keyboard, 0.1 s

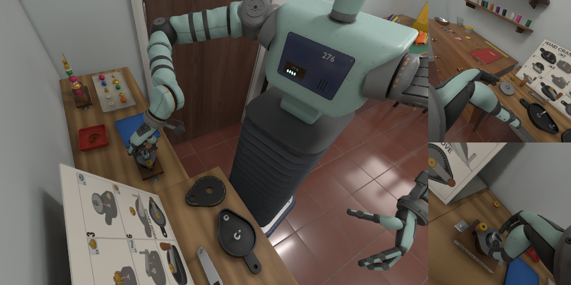R -175 541 405, 0 100 0, -87 1 -49, 11, tips 14 23 91, 14 56 92, 5 38 53. L 342 447 142, -88 45 12, 4 -19 98, 81, tips 13 10 103, 18 -89 104, 3 -89 105. Base. Camera 601, 6 76 65, 100 -8 0

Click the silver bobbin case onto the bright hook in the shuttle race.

R> f1 x11
